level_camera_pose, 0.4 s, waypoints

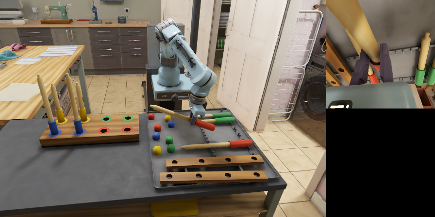R 130 506 801, -17 99 -3, -12 0 99, 19. Base. Camera 1478, 1 49 87, 100 -1 0
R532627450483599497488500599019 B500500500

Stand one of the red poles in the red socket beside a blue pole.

R497618451444582492487501599000
